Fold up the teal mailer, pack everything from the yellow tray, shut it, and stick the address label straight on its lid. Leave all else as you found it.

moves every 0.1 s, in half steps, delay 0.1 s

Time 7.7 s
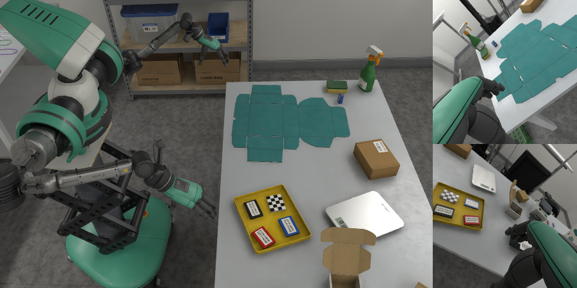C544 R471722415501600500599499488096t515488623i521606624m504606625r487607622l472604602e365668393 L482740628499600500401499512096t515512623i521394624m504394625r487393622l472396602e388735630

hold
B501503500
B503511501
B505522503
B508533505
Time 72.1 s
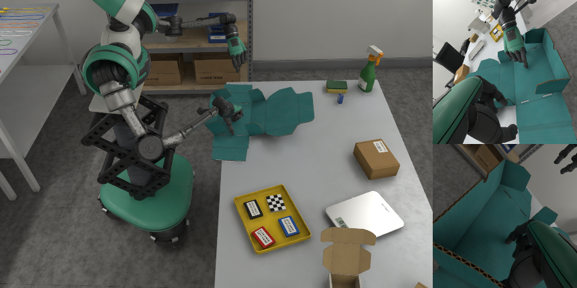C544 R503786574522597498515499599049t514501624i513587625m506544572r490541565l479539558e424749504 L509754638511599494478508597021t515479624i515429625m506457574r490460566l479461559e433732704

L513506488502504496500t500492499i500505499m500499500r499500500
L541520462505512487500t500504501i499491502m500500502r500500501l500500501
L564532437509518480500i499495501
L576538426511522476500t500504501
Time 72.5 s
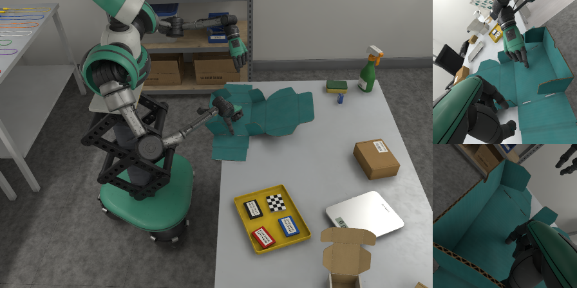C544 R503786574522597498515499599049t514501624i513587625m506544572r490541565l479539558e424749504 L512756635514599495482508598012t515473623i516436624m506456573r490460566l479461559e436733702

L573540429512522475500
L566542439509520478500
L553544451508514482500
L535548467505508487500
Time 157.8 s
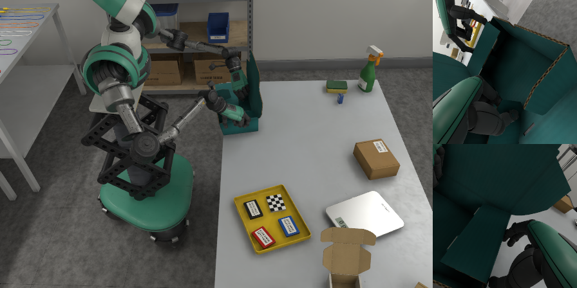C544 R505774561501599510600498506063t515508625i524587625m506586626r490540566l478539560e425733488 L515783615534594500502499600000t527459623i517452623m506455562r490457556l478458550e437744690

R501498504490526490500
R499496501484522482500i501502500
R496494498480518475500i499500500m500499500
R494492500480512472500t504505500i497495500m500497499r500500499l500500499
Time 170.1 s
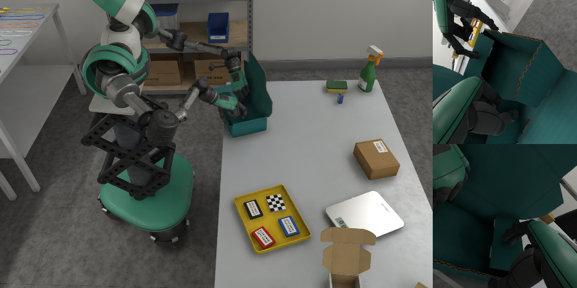C544 R504772572518598497598482506069t515504624i524589625m506587625r490540566l479539559e444713491 L515783614535593500501500600000t527458623i517452624m506455562r490457556l478458550e436744690

R518514508492488521500t500502500e521482516
R513512505495490515500m500503501
R508508500500496508500t500503500
Rm500504501 L494538497500502503500
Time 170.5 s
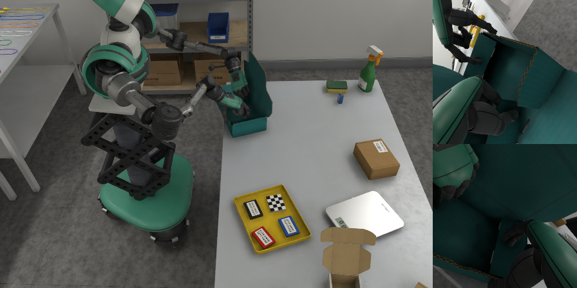C544 R506773574507600493599494514069t515503624i524589625m506587625r490540566l479539559e448710494 L515783614536593500501500600000t527458623i517452624m506455562r490457556l478458550e436744690

Rt500503500
R506506497498502504500
R509510495497506514500
R511514495496512525500
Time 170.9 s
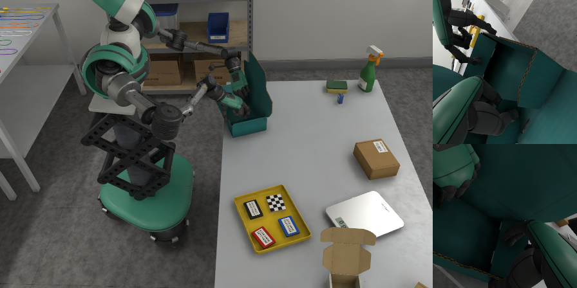C544 R505773574505600493599496514069t515505624i524589625m506588625r490540566l479539559e448710494 L515783614535594500501500600000t527458623i517452624m506455562r490457556l478458550e436744690

R513516493496516531500
R510516493498518530500t501503500
R507510493498514518500
R504506496
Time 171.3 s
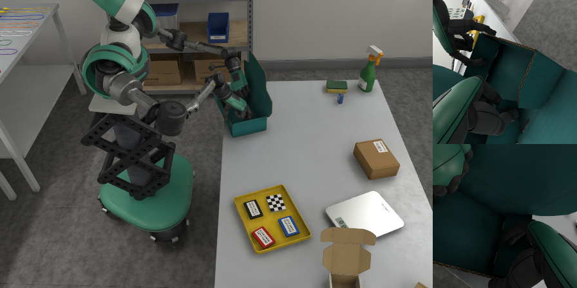C544 R506775573487599492599514504069t515505624i524589625m507590625r490540566l479539559e452710499 L515783614535594500501500600000t527458623i517452624m506455562r490457556l478458550e436744690

hold
R504504499m499499500
R504504499499500501500t500501500
R506504495496498504500m499498500
R509506492491496505500
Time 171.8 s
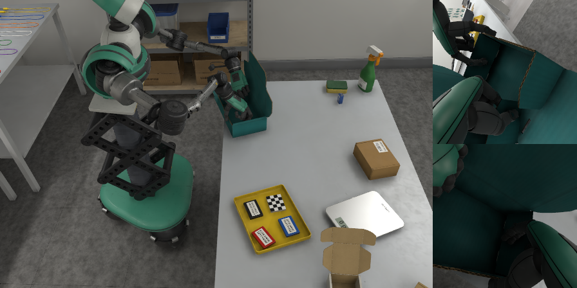C544 R506776572483598491599517501069t515506624i524589625m507591626r490540566l479539559e452710500 L515783614535594500501500600000t527458623i517452624m506455562r490457556l478458550e437744690

R509506489489494505500m498498500
R509506489487494507500m498498500
R507504488489496505500
R507504488490496504500t500501501
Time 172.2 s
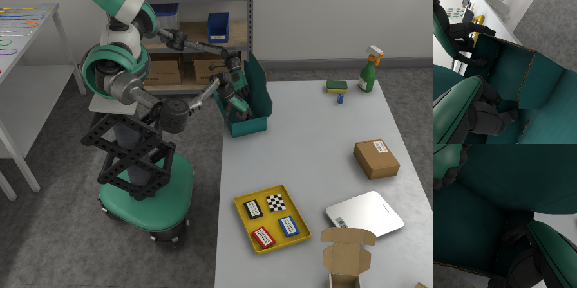C544 R507776571480597484598520504068t515505624i524589625m507589626r490540566l479539559e454710502 L515783614535594500501500600000t527458623i517452624m506455562r490457556l478458550e436744690

R509504486489496502500
R509504486490498501500m498498500
R509502489493500501500t500501500
Rt500499500m498498500
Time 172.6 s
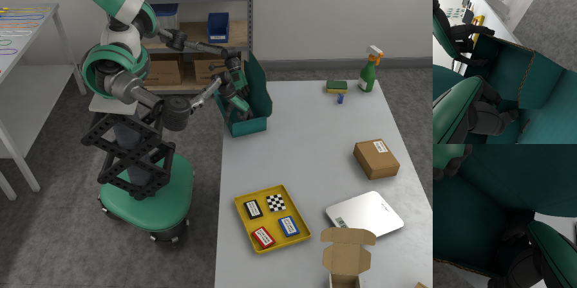C544 R507777569479595477597523506068t515505625i524589625m507588625r490540566l479539559e455709503 L515783614535594500501500600000t527458623i517452624m506455562r490457556l478458550e436744690

R507502493t500504500i500497500m499497500r500500499
Rt500508500i500495500m499495499r500500497l500500498
Rt500509500l501500497
R506502492497502500500i500497500m498495500r500500497
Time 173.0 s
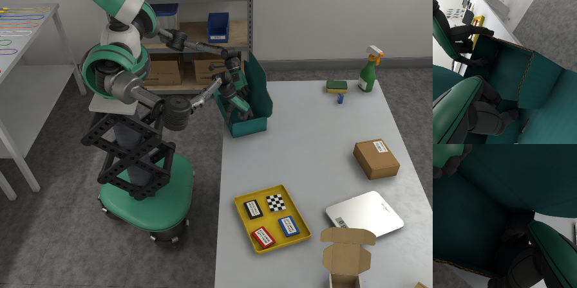C544 R507777569479595476597523506066t516506625i524586625m508587625r490540565l479539559e455709504 L514783614535594500502500600000t527458623i517452624m506455562r490457556l478458550e436744690

R507502490496502498500t500505500r500500497l501500497
R509500489t499503500m498498500r500500497
R509500486496502498500t499501500i500501500m498499500r500501498l500501498
R509500486496502498500t499500500m498500500
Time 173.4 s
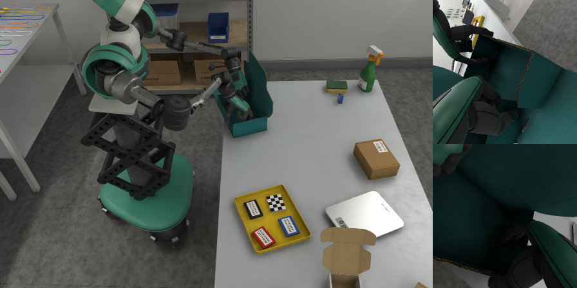C544 R507776568480595474597522506060t516508625i524583625m508584625r490540561l479539555e455709504 L514783614535594500502500600000t527458623i517452624m506455562r490457556l478458550e436744690

R509500486496502498500t499501500i500499500m498498500r500501501l500501501
R507500488i500499500l500500502
Rt500498500i500504500m497503500r500500502
Rr500500502l500500502
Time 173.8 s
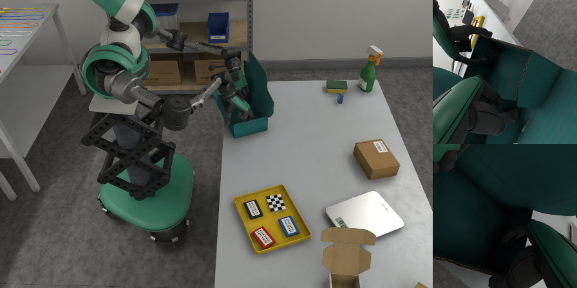C544 R508776567481594473597522506060t515509625i524583625m509584625r490541561l479540555e455708503 L514783614535594500502500600000t527458623i517452624m506455562r490457556l478458550e436744690

hold
Rt500498500i500502500m498503500r500499503l500499503
R506502492499502499500m497503500r500500502
R504502493499494499500m495504501r500500502l500500502
Rl500500501e499492493
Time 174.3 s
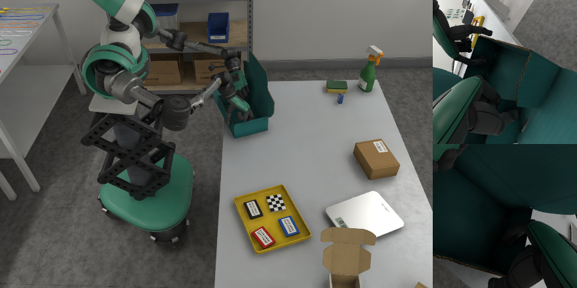C544 R508776567481594473597522506066t515506625i524588625m510587625r491540565l479539559e455708503 L514783614535594499502500600000t527458623i517452624m506455562r490457556l478458550e436744690

R504502493499498499500
Rm495503500
hold
R504502499500500500500 L504502499500500500500
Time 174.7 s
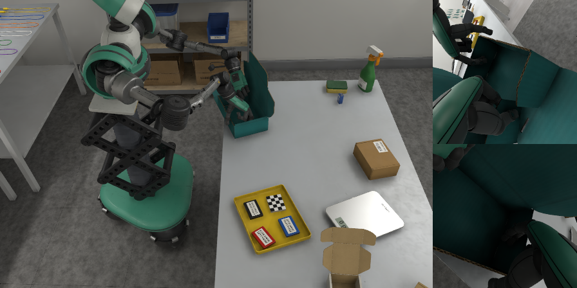C544 R507776567483594472597521510068t515506625i524588626m508588626r490540566l478539560e455707502 L514783614535594499502500600000t527458623i517452624m506455562r490457556l478458550e437744690

Rm495502500
hold
hold
Rm499500500
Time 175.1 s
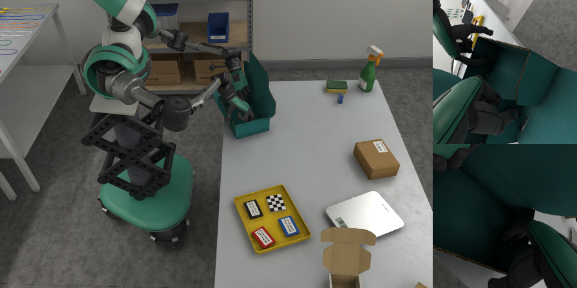C544 R508776567483594472597521511069t515505625i524588626m504591625r490540566l478539560e455708502 L515783613535594500502499600000t527458623i517451624m506455562r490457556l478458550e437744690

Rm499499500
R499504496500496500500m499498500 L497516503499500501500
R496504493501486501500m500498500 L494532505500500503500
R495504489501474501500m500497500 L493538507
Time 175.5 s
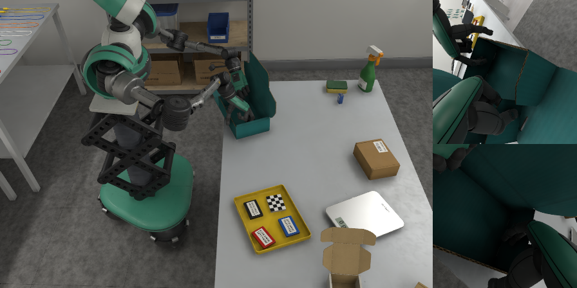C544 R508776567483594472597521512069t515505625i524588626m504591625r490540566l478539560e454707502 L515783614535594500502500600000t527458623i517451624m506455562r490457556l478458550e437744690

R498504486504462502500 L494538505
R502504484506454500500m501498500 L496538504
R505504482507450502500
R506504480506448500500m501499500
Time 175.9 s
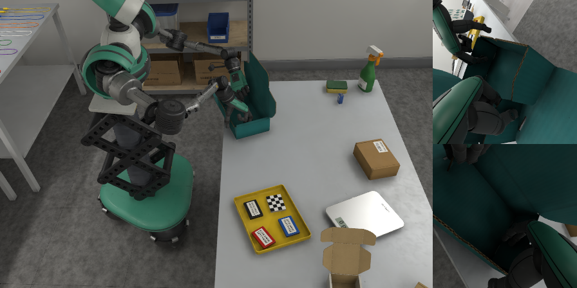C544 R507776564490595471591520535068t515505625i524588626m504588625r490540566l478539560e450707496 L514783614536593499502500600000t526458623i517451624m506455561r490457556l478458550e436744690

R508502482506446500500m502500500e474486469
R509502483506446500500e478484474
R512502483504448499500
R515504484504448499500
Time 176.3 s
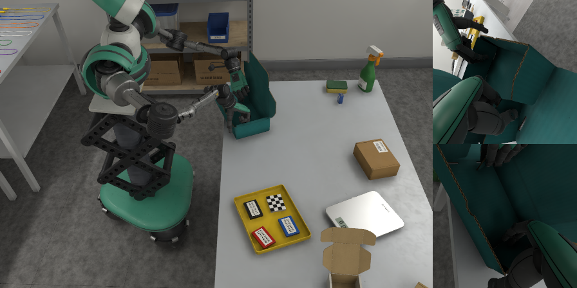C544 R508776560501596472572518567067t515505625i524588626m506588625r490540566l478539560e445704489 L514783614536593500502500600000t526458623i517451624m506455561r490457556l478458550e436744690

R515504484504446499500m500501500
R516504485503446497500
R517504486503446497500
R517504489502446496500
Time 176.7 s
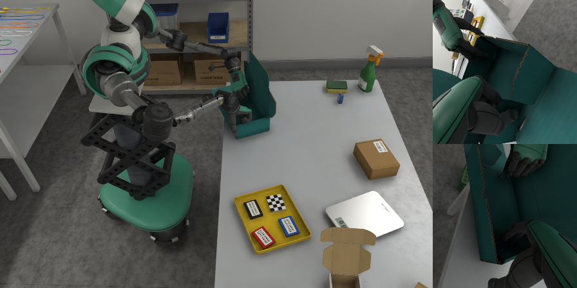C544 R510777557512597477542515589068t515505625i524588626m507588625r490540566l478539560e442704486 L514783614536593500502500600000t526458623i517451624m506455561r490457556l478458550e436744690

R519504491503446494500m499500500
R519504491504446493500
R520506492504448493500
R519506494506448492500
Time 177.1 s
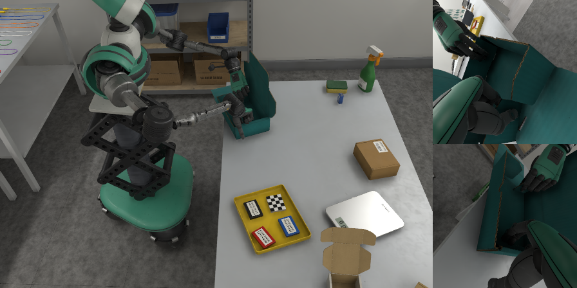C544 R513777556523596486507512599068t515505625i524588626m506589625r490540566l478539560e442706487 L514783614536593500502500600000t526458623i517451624m506455561r490457556l478458550e436744690

R520506495506448492500e512514516
R517506498507460493500e512508513
R513504499504480496500e507504507
R506504500
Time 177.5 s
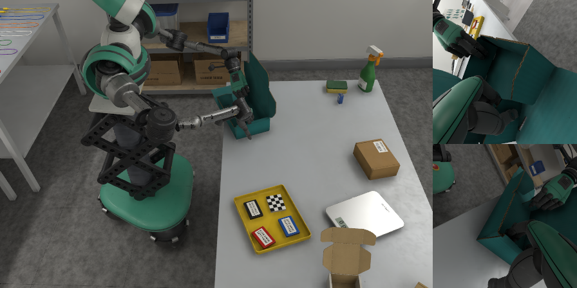C544 R517777555531595500474508596069t515505625i524589625m506589625r490540566l478539560e444709490 L514783614536593500502500600000t526458623i517451624m506455561r490457556l478458550e436744690

hold
hold
R503502500499500501500
Rt500501500m500498500
R506504503t500502500i500498500
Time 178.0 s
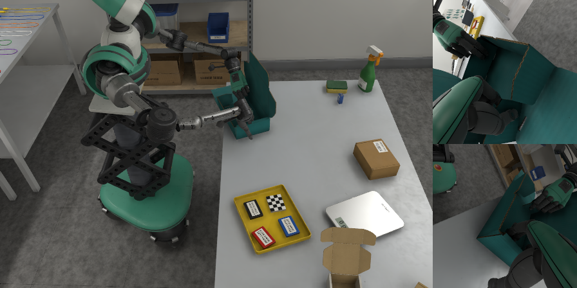C544 R517778555532595501472508596069t515505625i524590625m506589625r490540566l478539560e444709490 L514783614536593500502500600000t526458623i517451624m506455561r490457556l478458550e436744690

R510504505500498500500t500511499i499493500m500494499r500500498l501501498
R512504507500496500500t501524498i499487500m500488499r500500497l501500497
R512504507t501525497i499487500m500488498l501500497
R512504507500498503500t501521496i499488499m500489498r500500497l500500497
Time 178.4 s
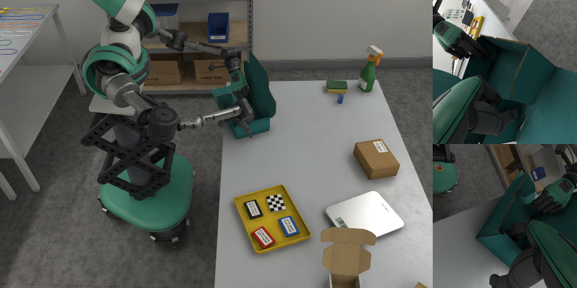C544 R518778556532595502470508595053t515516624i523585625m506584625r491541564l479539558e445709491 L514783614536593500502500600000t526458623i517451624m506455561r490457556l478458550e436744690

R511504506501498501500t499488501i500498500m500500501r499500502l500500502
R513502505500498500500i501500500l500500502
R513504505500498500500t499485502i501499500m500501502r500500502
R511504506r500500502l500500502
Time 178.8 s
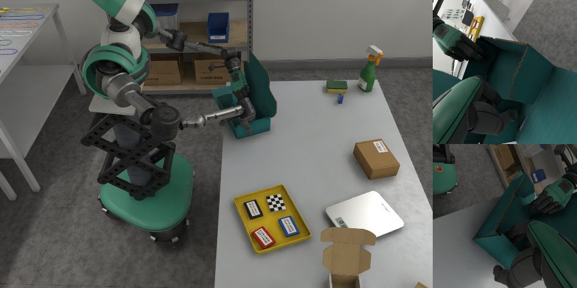C544 R519778558531595503469508595044t515521624i524580626m506579625r490540564l479539558e447710493 L514783614536593500502500600000t526458623i517451624m506455561r490457556l478458550e436744690

R510504507501498501500t500502500i500499500m500497500l500500501
R508504506t500505500i499498500m500499499
R507504504501498501500t501511499i499495500m500496499r500500498l500500498
R505504506t502522495i499489498m500491497r500500497
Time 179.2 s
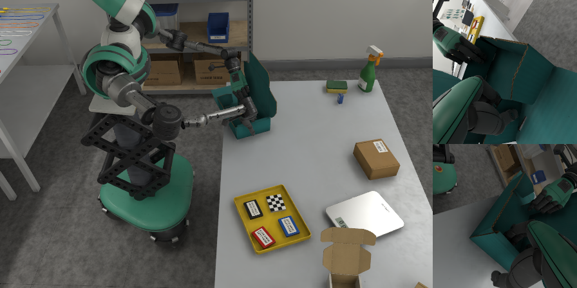C544 R520778559531595504467507594045t515518624i524579625m506577625r490540566l479539560e448710494 L514783614536593500502500600000t526458623i517451624m506455561r490457556l478458550e436744690

R505504506501498501500t502521495i499489498m500490497r500500497l501500497
Rt502524491i499486497m500488496r500500497l501501497
R507502502501500501500t501510497i499492499m500494499r500500497
R507502502503500500500t500508498i499489498m500490499r500500497l501501498
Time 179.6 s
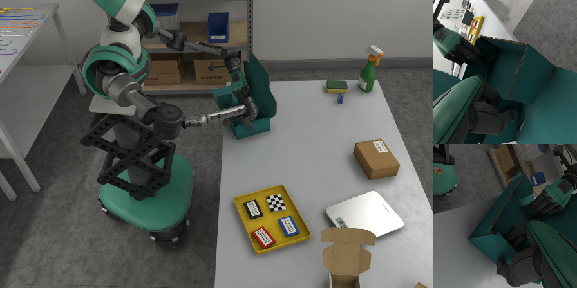C544 R521778560530595505466506594013t517541619i523570624m506569623r490540562l479539556e449711495 L514783614536593500502500600000t526458623i517451624m506455561r490457556l478458550e436744690

R507502504t500508498i499489498m499491498r500500497l500500498
R504502504501500501500t501512495i499489497m499490497l500500498 L496534504
R507504504501500501500t501513495i499491498r500501497l500500498 L496530504
Rt501512495i499493498m500494498l500501498 L497526503
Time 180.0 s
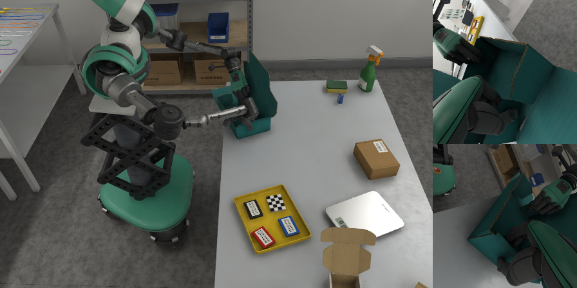C544 R521778560530595506466505594009t517541620i523566624m506565623r490540559l479540554e449711496 L514783614536593500502500600000t526458623i517451624m506455561r490457556l478458550e436744690

R504504504504498502500t502520491i499487497m500488496 L497522503
Rt502523489i498486496m500486495r500501499l500501499 L497518503
R503504506504500502500t503525487i498485495m499485494l500501499 L497514503
Rt503526487i498485495m499485494r499501499 L497510503
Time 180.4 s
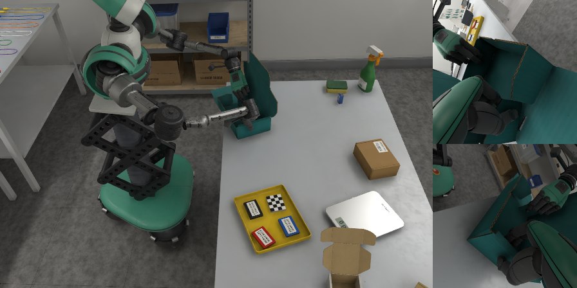C544 R521779560529595508465503594005t517543620i523563624m507563623r490541557l478541552e449712496 L514783614535594500502499600000t526458623i517451624m506455562r490457556l478458550e437744690

R501504507503500503500m499485493r499501499 L497506503
R500504506501500501500r499502499 L497506500
Rt504525486i498485495m499484493
R497504506
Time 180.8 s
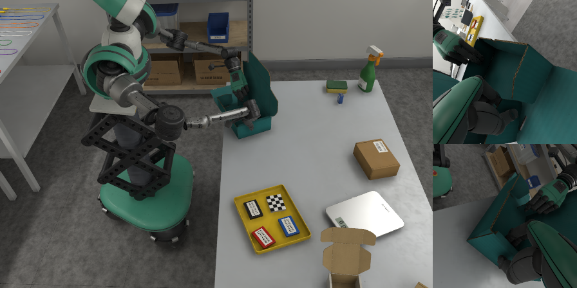C544 R522779561529595510465501594004t517544620i523562624m507562624r490542556l478542551e449712496 L514783615534594500502499600000t526458623i517451624m506455562r490457556l478458550e436744691

hold
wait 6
Rt504526485m497484491 L497504500
L497502500
hold
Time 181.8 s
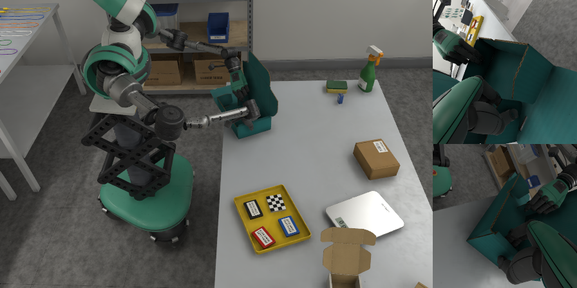C544 R522779561529595510466501594003t516543620i523562625m506562624r489543556l478542551e449712496 L514783615534594500502499600000t526458623i517451624m506455562r490457556l478458550e436744690

R498504504 L499502499
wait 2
R498506504t504520490i499489496m501486494
R498512504t503515494i499492497m501489495
R498518504t503510496i499494498m501491496
R497522503t502508498i499496499m500493497
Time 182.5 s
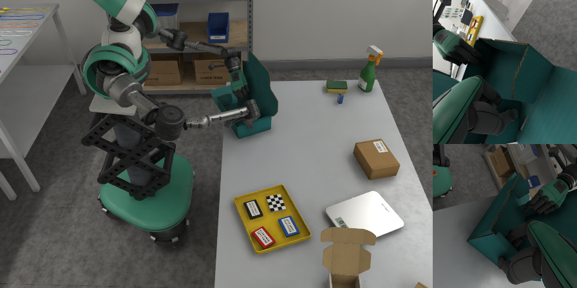C544 R522779561529595510465501594004t516543620i523562625m506562624r489543556l478542551e449713496 L514783615534594500502499600000t527458623i517451624m506455562r490457556l478458550e436744691

R499526501t502507498i500497499m500494498
R499528501t502506498i500499500m500496499
R500524500m500497499
R499524499t502506498i500501500
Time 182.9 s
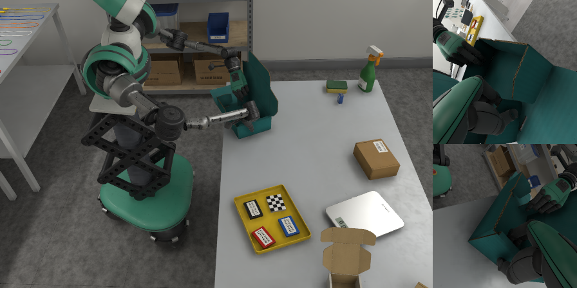C544 R522781562529595510465500594006t516540622i523561624m506561623r489544555l478542551e449714497 L514783615534594500502499600000t526458623i517451624m506455562r490457556l478458550e436744691

R499528499t502508498m500498500
R499530499t500505499i500497499
R497532497
R497532497t500505498
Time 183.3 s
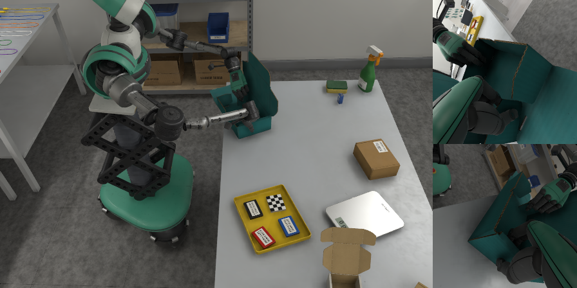C544 R522781562530595511465501594007t516539622i523561624m506561624r489544554l478542551e449714497 L514783615535594500502499600000t526458623i517451624m506455562r490457556l478458550e436744690

Rt500507497i500497499m500497499
R499534496t500507498
hold
R497534494
